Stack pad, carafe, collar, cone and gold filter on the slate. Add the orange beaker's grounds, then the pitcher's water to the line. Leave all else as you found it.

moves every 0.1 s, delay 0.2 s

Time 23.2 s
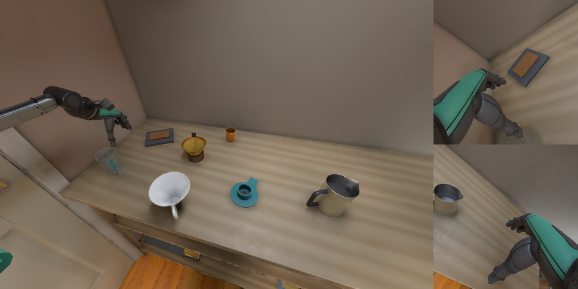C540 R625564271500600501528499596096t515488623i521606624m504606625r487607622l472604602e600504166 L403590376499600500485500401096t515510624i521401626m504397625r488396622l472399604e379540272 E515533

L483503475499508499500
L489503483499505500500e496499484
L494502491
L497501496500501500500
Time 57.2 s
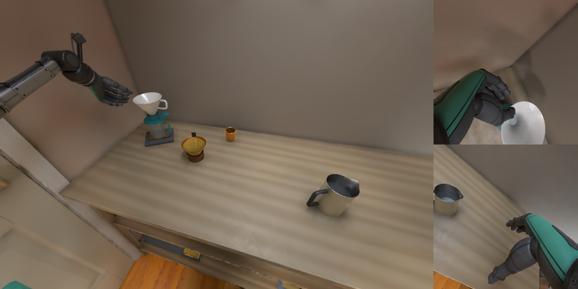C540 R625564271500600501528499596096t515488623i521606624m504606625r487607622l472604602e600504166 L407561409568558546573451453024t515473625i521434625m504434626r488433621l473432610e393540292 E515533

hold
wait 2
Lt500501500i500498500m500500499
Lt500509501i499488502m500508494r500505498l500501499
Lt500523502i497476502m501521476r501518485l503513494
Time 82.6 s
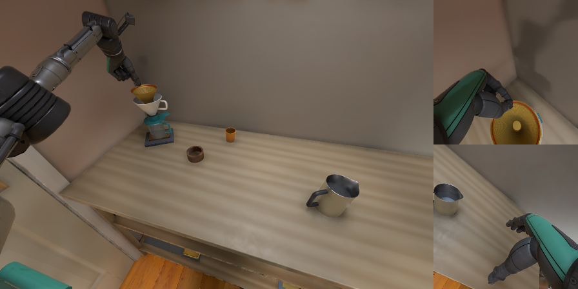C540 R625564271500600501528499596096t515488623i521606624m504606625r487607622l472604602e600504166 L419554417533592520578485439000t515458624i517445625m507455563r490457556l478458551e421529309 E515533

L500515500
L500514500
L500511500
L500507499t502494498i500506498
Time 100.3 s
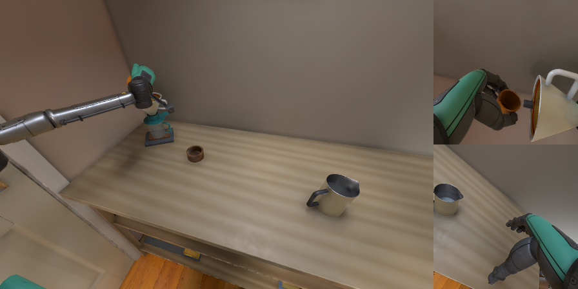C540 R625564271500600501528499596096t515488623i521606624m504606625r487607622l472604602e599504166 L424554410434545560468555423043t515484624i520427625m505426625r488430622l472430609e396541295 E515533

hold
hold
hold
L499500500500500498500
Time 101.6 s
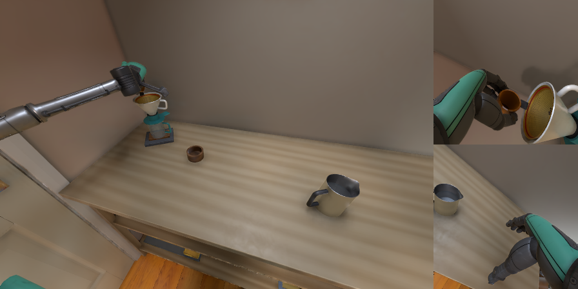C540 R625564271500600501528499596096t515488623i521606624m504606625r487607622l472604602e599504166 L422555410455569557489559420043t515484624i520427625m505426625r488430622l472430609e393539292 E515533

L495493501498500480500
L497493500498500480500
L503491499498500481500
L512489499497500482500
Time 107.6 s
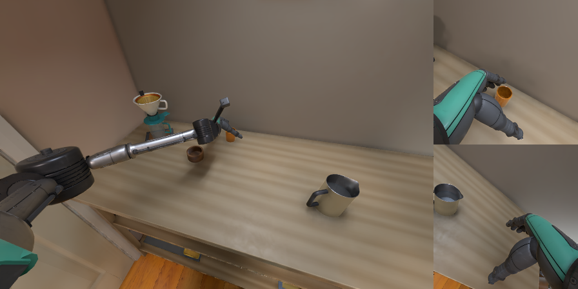C540 R625564271500600501528499596096t515488623i521606624m504606625r487607622l472604602e600504166 L516594385570562534543502410096t515512623i521398626m504394626r487393621l473399604e418563304 E515533

L539491459497505509500e526494511
L539492459497505509500e529496510
L539493459497505509500e533496510
L539492459497505509500e537495509
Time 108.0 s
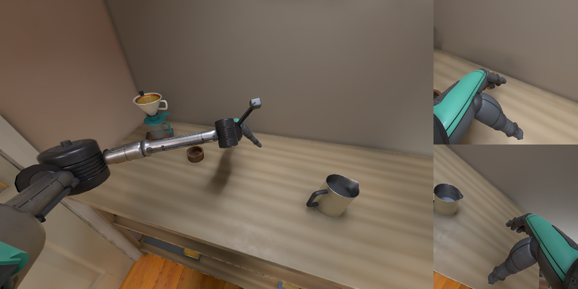C540 R625564271500600501528499596096t515488623i521606624m504606625r487607622l472604602e600504166 L531591368564572527536503407096t515512623i521399626m504394626r487393621l472396603e426562308 E515533

L539491459496504509500e540494507
L539491459496504509500e542493505
L539492459497505509500e545492503
L539493459497505509500e546492500
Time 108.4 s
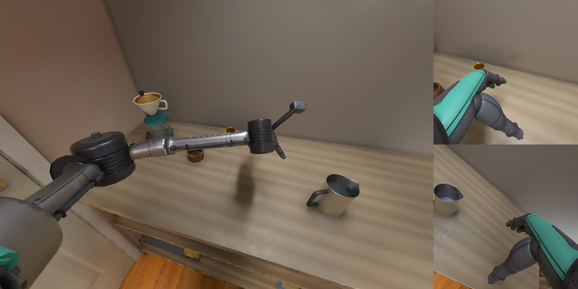C540 R625564271500600501528499596096t515488623i521606624m504606625r487607622l472604602e599504166 L546588350556581520530503405096t515512623i521399626m504394626r487393621l472396603e440560311 E515533

L539493459497505509500e548491497
L539494459497504509500e549491493
L538497460497504509500e548492490
L536500462497504508500e545487488
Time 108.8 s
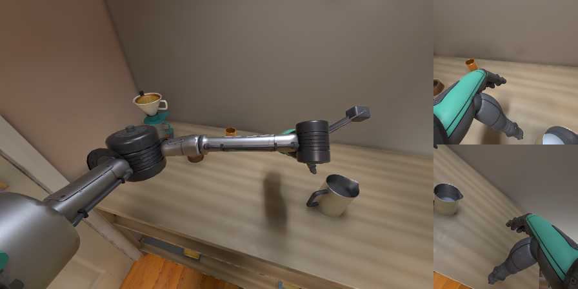C540 R625564271500600501528499596096t515488623i521606624m504606625r487607622l472604602e599504166 L562586333546588513523502403096t515512623i521399626m504394626r487393621l472396603e459556311 E515533

L531502467497504507500e537479489
L525503474498503505500e531475490
L517503482499502504500e521483492
L510503489499502502500
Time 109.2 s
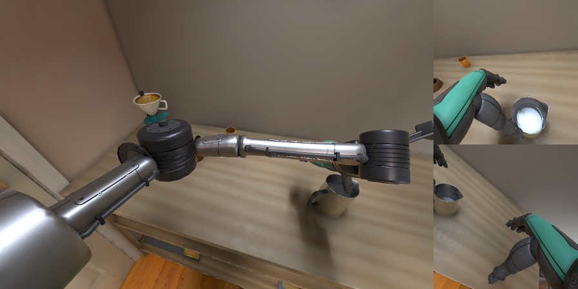C540 R625564271500600501528499596096t515488623i521606624m504606625r487607622l472604602e599504166 L575586318537593507518500402096t515512623i521399626m504394626r487393621l472396603e477551306 E515533

L505501495499501501500
hold
hold
hold
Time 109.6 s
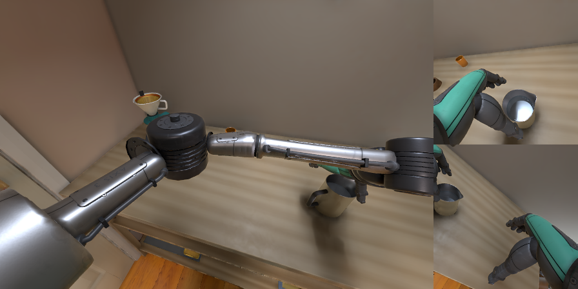C540 R625564271500600501528499596096t515488623i521606624m504606625r487607622l472604602e599504166 L579588314534594505516500401096t515512623i521399626m504394626r487393621l472396603e483547304 E515533

L501503499
L502506500t500495502i499500500m500503500r500504500l500502501
L504511500500501500500i500501500m500505500r500506500l501503502
L505514500t500496501
L506518500t500497501i500498500m501500500
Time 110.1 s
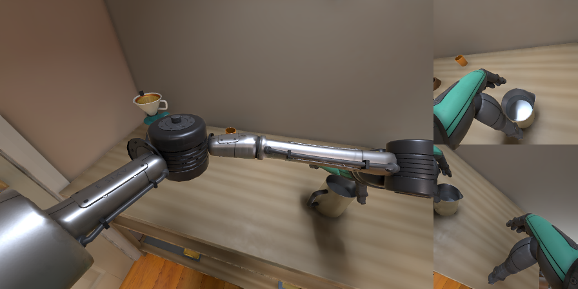C540 R625564271500600501528499596096t515488623i521606624m504606625r487607622l472604602e599504166 L579589314534594505516500401096t515511623i521399626m504395626r487394621l472397603e484547303 E515533

L506519501t500491502i500501500m500501500
L507518501t501500500i500497499m500499500
L506516501t500495501i500499500m500502500r500504500l500502501
L504512501t500504499i500499499r500503500
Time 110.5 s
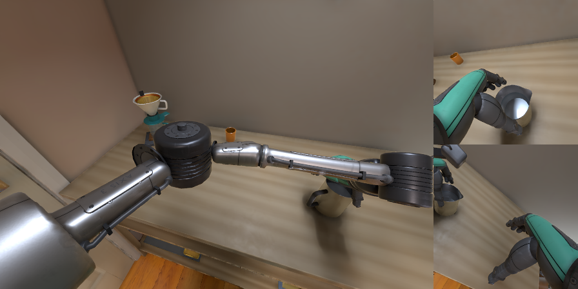C540 R625564271500600501528499596096t515488623i521606624m504606625r487607622l472604602e599504166 L582596314534594505515500401090t515504625i521401626m504398626r487399621l473400605e485551302 E515533

L502508500t500499499i500503500m500504500r500506500l500504502
Lt500505499m500504500r500505500
Li500503499m500504499
Lm500504500
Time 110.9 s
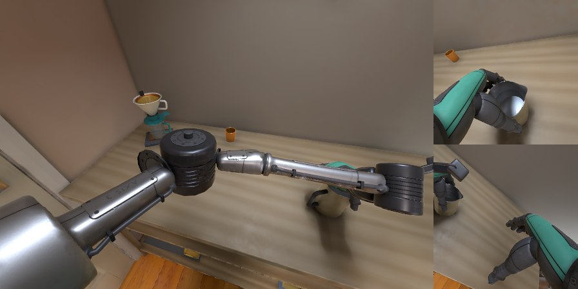C540 R625564271500600501528499596096t515488623i521606624m504606625r487607622l472604602e599504166 L583601314534594505515500401088t515504625i521402626m504400626r488403621l473403606e487553300 E515533

Li500503500m500505500r500506500l500504502
Li500506500m500505500
Lm500505500r500506500l500504501
Li500504500m500505500r500506500l500505501
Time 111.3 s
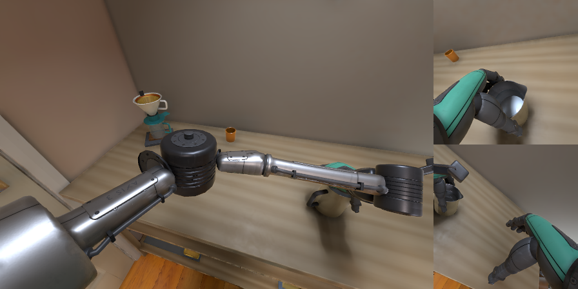C540 R625564271500600501528499596096t515488623i521606624m504606625r487607622l472604602e599504166 L583601314534594505515500401087t515508624i521405625m504406625r488408621l473406607e487553300 E515533

Lt500493502m500501500r500501500l500502501
Lt500479503i500508501m500504500
Lt501467502i500515500m500508499
L500500501t501468501i500518500m500510499
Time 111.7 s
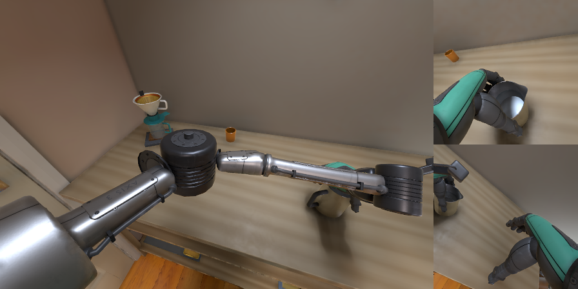C540 R625564271500600501528499596096t515488623i521606624m504606625r487607622l472604602e599504166 L583601314534594505516500401082t515507625i521410625m504410625r488415621l473412609e487553300 E515533

Li499521499m500513499r500501500l500501500
L500500501
hold
hold
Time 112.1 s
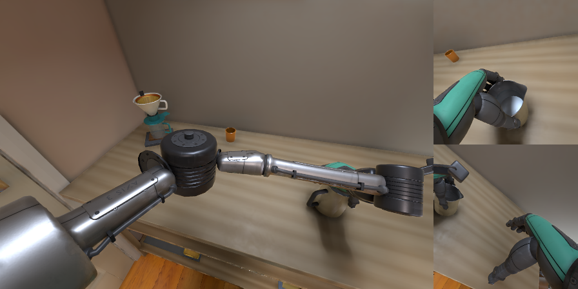C540 R625564271500600501528499596096t515488623i521606624m504606625r487607622l472604602e599504166 L584601314534594505515500401072t515496626i521410626m504409625r488413621l473412609e487553300 E515533

L500498501
L500495501e500494501
L500491501
L499485500
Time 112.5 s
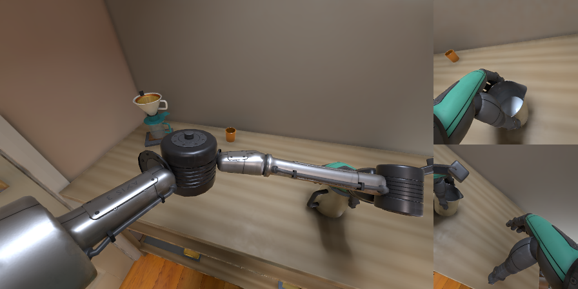C540 R625564271500600501528499596096t515488623i521606624m504606625r487607622l472604602e599504166 L584601314534594505515500401072t516496626i521410626m504410625r488414621l473412609e487553300 E515533

L495482500t499476499
L491478503
L486477507500500501500
L481477510500500502500
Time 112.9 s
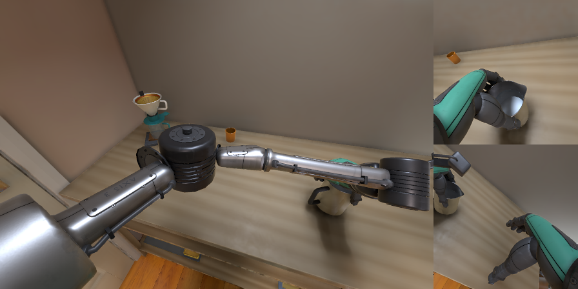C540 R625564271500600501528499596096t515488623i521606624m504606625r487607622l472604602e599504166 L583597315534594505515500401072t515496626i521410626m504410626r488414621l473412609e486551301 E515533

L475478512
L470478514500500502500e474481515
L464480518499500503500e468476516
L459481520499500503500e464479515
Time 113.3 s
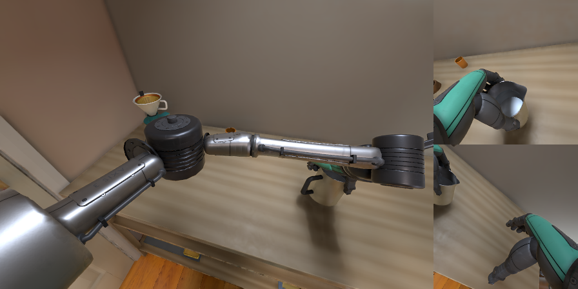C540 R625564271500600501528499596096t515488623i521606624m504606625r487607622l472604602e599504166 L576588318533594505515500401071t514497626i521411626m504410626r488414621l473412609e480547305 E515533

L457483521499500503500e461488513
L456484521499500504500t502476500e462491510
L456484522499500504500e461492508
L456483522499500504500e460492506
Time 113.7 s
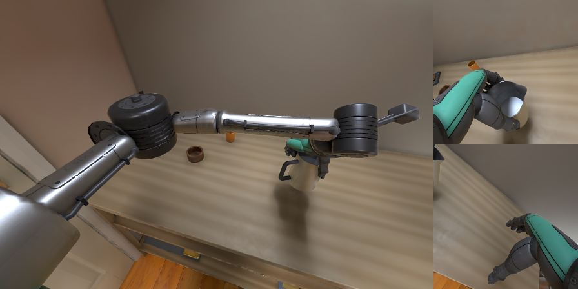C540 R625564271500600501528499596096t515488623i521606624m504606625r487607622l472604602e599504166 L560581326529595505515500401071t514497626i521411626m504410626r488414621l473412609e466540312 E515533

L457483521500500503500e461492503
L457483521500500503500e462492501
L456483521499500504500e462491498
L456485522499500504500e463494497
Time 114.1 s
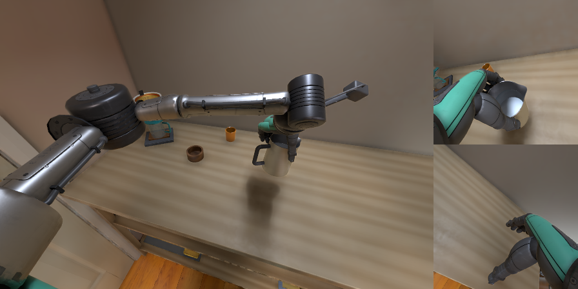C540 R625564271500600501528499596096t515488623i521606624m504606625r487607622l472604602e599504166 L543575335525597504515500401071t515497626i521411626m504411626r488414621l473412609e450537314 E515533

L457482522500500503500e465494495
L457485521499500503500e467496494
L457482522499499503500e468494492
L456483521499499504500e468492490
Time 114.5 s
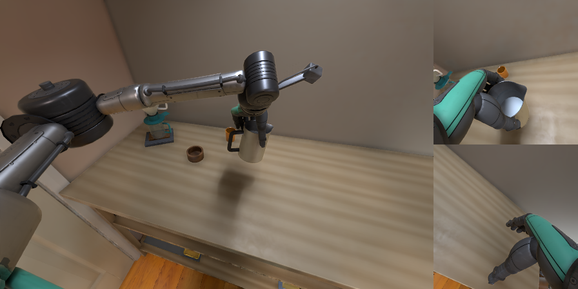C540 R625564271500600501528499596096t515488623i521606624m504606625r487607622l472604602e599504166 L525570344521598503515500401071t515497626i521411626m504411626r488414621l473412609e434535313 E515533

L456483521500500504500t499476500
L457483521500500504500
L457484521500500504500
L457483522500500503500
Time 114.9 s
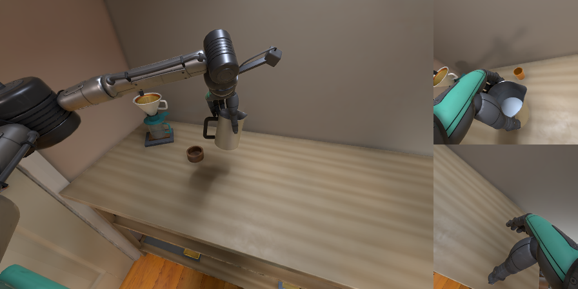C540 R625564271500600501528499596096t515488623i521606624m504606625r487607622l472604602e599504166 L508563353517599502515500401071t515497626i521411626m504411626r488414621l473412609e421532310 E515533

L456483522499500503500
L456483521499500504500
L457483521500499504500
L457484521500499503500
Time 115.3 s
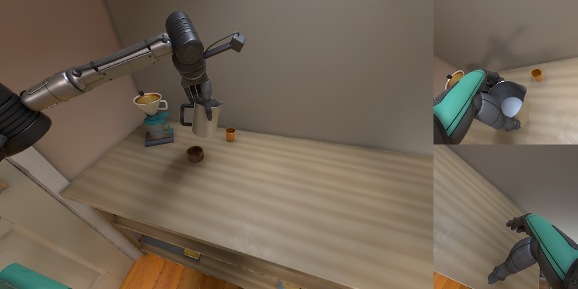C540 R625564271500600501528499596096t515488623i521606624m504606625r487607622l472604602e599504166 L490558363512599502515500401071t515497626i521411626m504411626r488414621l473412609e411532305 E515533

L457483521500500503500
L457483521500500504500
L457483521500500504500
L457483521500500504500
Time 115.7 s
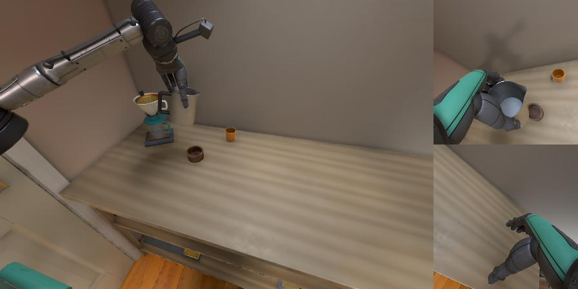C540 R625564271500600501528499596096t515488623i521606624m504606625r487607622l472604602e599504166 L472552372508600501516500401071t515497626i521411626m504411626r488414621l473412609e405531301 E515533

L456483521499500503500
L457484521499500503500e497493497
L457485521500500503500e497492496
L457486521500500504500
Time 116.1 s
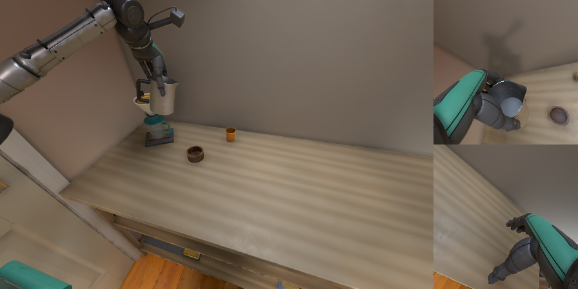C540 R625564271500600501528499596096t515488623i521606624m504606625r487607622l472604602e600504166 L455546381504600500515500401071t515497626i521411626m504411626r488414621l473412609e402530299 E515533

L456486522500499504500
L456490521500499504500
L457495521500500504500
L459500520500500504500
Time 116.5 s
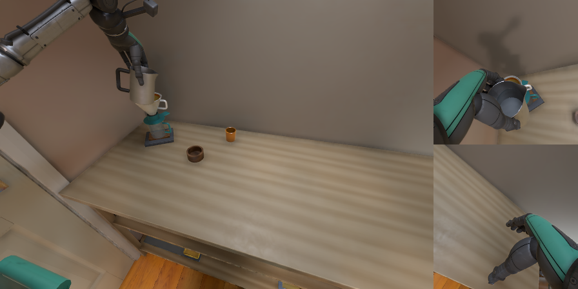C540 R625564271500600501528499596096t515488623i521606624m504606625r487607622l472604602e599504166 L437541390499600499516499401071t515497626i521411626m504411626r488414621l473412609e402528299 E515533

L462506519500500504500
L465511517500500504500
L472514515500500504500
L477514513500500505500
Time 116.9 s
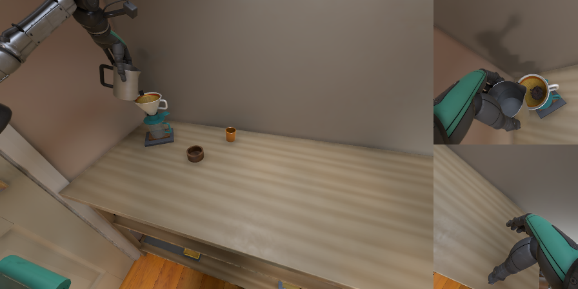C540 R625564271500600501528499596096t515488623i521606624m504606625r487607622l472604602e599504166 L420541398495600499516499401071t515497626i521411626m504411626r488414621l473412609e405527300 E515533

L484514510500500505500
L489514507500500505500
L494510505500500505500
L498506503500500504500
